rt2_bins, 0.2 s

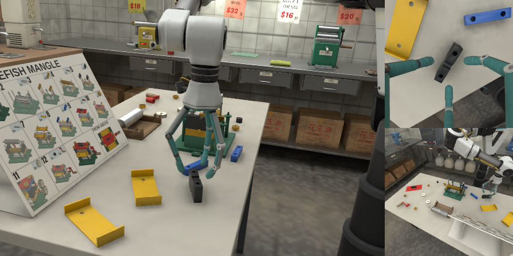R 426 -121 68, 0 0 -100, -100 9 0, 60, tips 0 -36 200, 31 18 200, -32 19 199. Base. Camera 628 553 413, -25 -91 -34, -97 24 6

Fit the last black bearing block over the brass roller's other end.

0 128 127 118 128 128 128 214 128 140 125 113 120 123 144 120 123 128 128 128
